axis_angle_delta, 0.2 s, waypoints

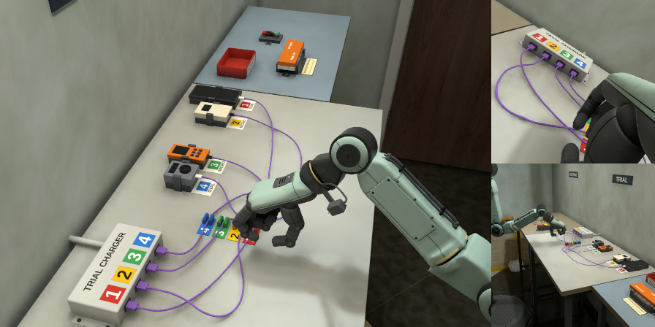R 518 155 905, -1 14 -99, 85 53 7, 12, tips 23 34 129, 23 78 131, 8 53 90, -13 48 80. Base. Camera 84 643 1620, 56 -55 -62, -70 -71 1

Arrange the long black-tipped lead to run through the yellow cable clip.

position: 2.8 -8.6 0.0; rotation: 0.00 0.00 -1.00 10.1; gripper: 1.2; thumb: 0.0 0.0 0.0; index: 0.0 0.0 0.0; middle: 0.0 0.0 0.0; ring: 0.0 0.0 -0.1
base: 0.0 0.0 0.0
